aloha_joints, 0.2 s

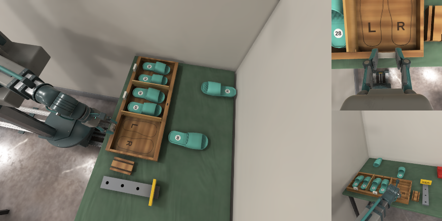R joints 16 89 18 22 10 -58 -19, 652 -142 76, 53 0 -85, -1 -100 0, 39. Torso joints 588. Base. Camera 952 -341 810, -8 41 -91, 98 19 0
[0.285, 1.552, 0.018, 0.022, 0.174, -1.013, -0.324, 0.40, 0.588, 0.000, 0.000, 0.000]

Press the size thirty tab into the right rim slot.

[0.286, 1.533, 0.018, 0.022, 0.179, -0.994, -0.323, 0.00, 0.588, 0.000, 0.000, 0.000]
